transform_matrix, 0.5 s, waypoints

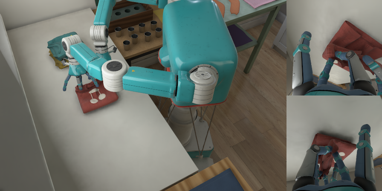R 424 -20 849, -3 38 -93, -9 92 38, 1, tips 0 -15 120, 83 0 119, 0 0 122, -76 0 122. L 537 48 853, -3 35 -93, 9 -93 -36, 0, tips 0 10 122, 76 0 122, 0 -3 125, -76 0 122. Base. Camera 304 849 1799, -5 -61 -79, -100 7 1
right matrix: -0.996 -0.088 -0.033 0.424 -0.094 0.921 0.377 -0.020 -0.002 0.379 -0.926 0.849; gripper: 0.001; thumb: 0.000 -0.015 0.120; index: 0.083 0.000 0.119; middle: 0.000 0.000 0.122; ring: -0.076 0.000 0.122
left matrix: 0.995 0.092 -0.032 0.537 0.097 -0.930 0.355 0.048 0.003 -0.356 -0.934 0.853; gripper: 0.000; thumb: 0.000 0.010 0.122; index: 0.076 0.000 0.122; middle: 0.000 -0.003 0.125; ring: -0.076 0.000 0.122
base: 0.000 0.000 0.000

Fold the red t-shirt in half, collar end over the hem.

right matrix: -0.993 -0.108 -0.042 0.431 -0.116 0.907 0.405 -0.036 -0.005 0.407 -0.913 0.826; gripper: 0.000; thumb: 0.000 0.004 0.109; index: 0.085 0.000 0.117; middle: 0.000 -0.030 0.094
left matrix: 0.992 0.119 -0.038 0.543 0.124 -0.915 0.383 0.034 0.011 -0.384 -0.923 0.831; thumb: 0.000 -0.011 0.107; middle: 0.000 0.032 0.093
